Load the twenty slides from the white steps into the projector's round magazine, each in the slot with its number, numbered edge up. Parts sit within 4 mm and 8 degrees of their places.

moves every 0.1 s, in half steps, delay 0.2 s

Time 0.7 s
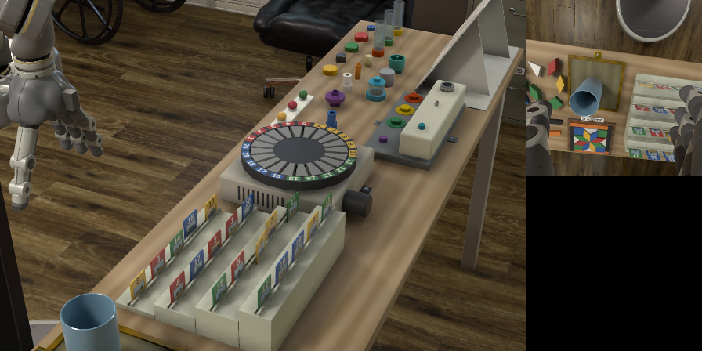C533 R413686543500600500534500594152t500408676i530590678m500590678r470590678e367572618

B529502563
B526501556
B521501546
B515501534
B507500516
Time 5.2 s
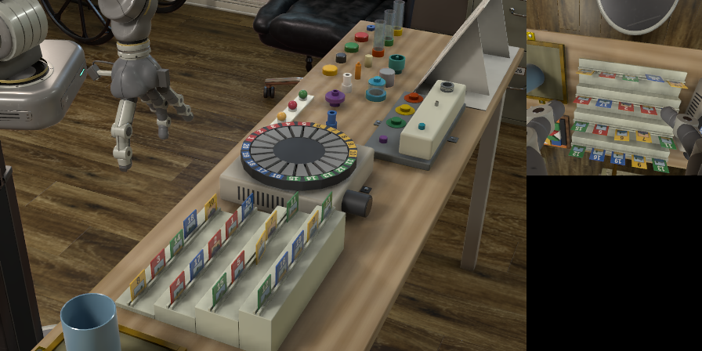C533 R440706596505599487538510592125t500424676i530625657m500572678r470625657e376567640

Rt500508500m500488500
Rt500508499m500488500
Rt500509499m500488500
Rt500509500m500488500
Rt500509500m500488500
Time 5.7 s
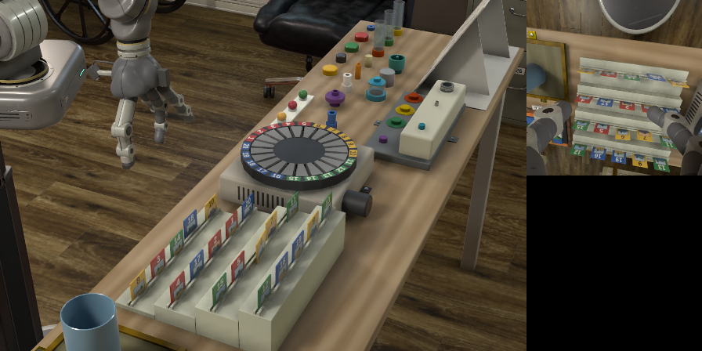C533 R440705596505599486538511592094t500434676i530625657m500551678r470625657e375567640

R501500497t500510500m500488500
R503500492497498499500t500510500m500488500
R507498486495496498500t500510500m500488500
R511498480492496497500t500512500m500488500
R516496471489496496500t500512500m500488500
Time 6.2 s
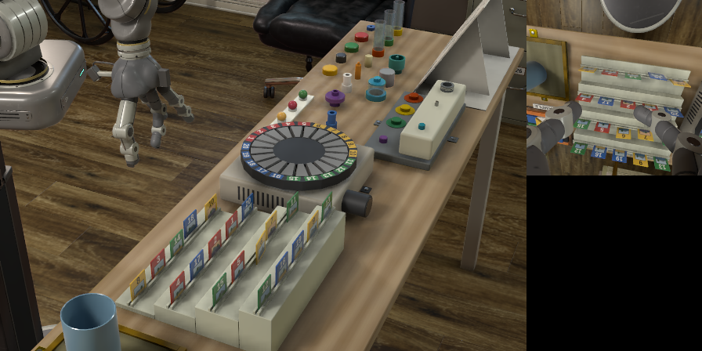C533 R441705595506599485537512592063t500447676i530625657m500534678r470625657e376567640

R523494464487494495500t500512500m500488500
R528494459486490493500t500512500m500495500
R534492457483488492500t500512500m500495500
R539488455481488491500t500512500
R547486453480486489500t500512500
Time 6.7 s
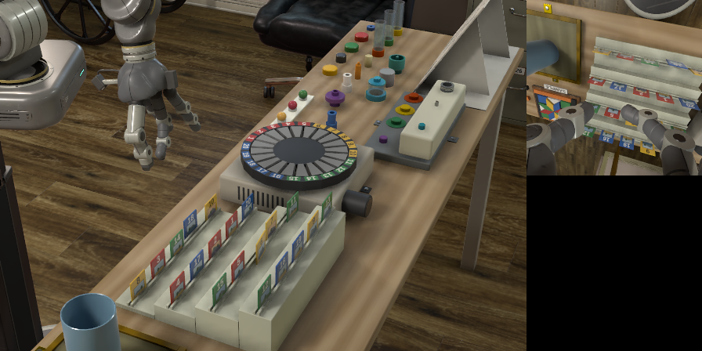C533 R447704585512596475531520593032t500464676i530625657m500519678r470625657e378568638

R554484454481482487500t500512500
R558482457481480487500t500504498i500498502m500492497r500498502
R562482462483478486500t500502500i500500501m500500499r500500501
R567480468485474485500t500504499m500496498
R571480478485470485500t500510497i500496503m500489495r500496503
